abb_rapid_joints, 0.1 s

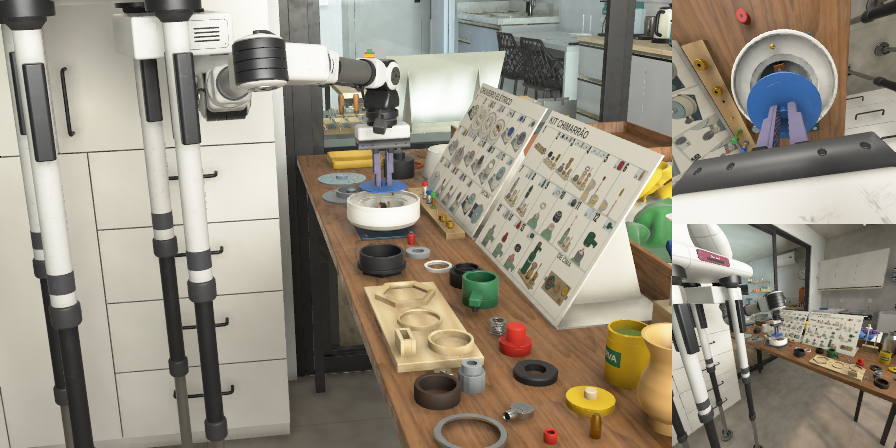R joints 102 106 -90 135 -79 79 -40, 523 -188 107, 1 0 -100, -95 31 -1, 12. Torso joints 613. Base. Camera -273 -1662 527, 40 87 -29, 90 -43 -3
MoveAbsJ [102.0,105.7,-89.7,135.0,-78.9,78.9,-39.9], vmax, fine, tool0;
g_MoveTo 12.4;
Set_torso [612.8];
Set_base [0.0,0.0,0.0];

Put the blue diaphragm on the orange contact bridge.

MoveAbsJ [103.7,104.5,-92.5,135.1,-81.8,78.0,-41.7], vmax, fine, tool0;
g_MoveTo 6.7;
Set_base [-0.2,0.0,0.0];
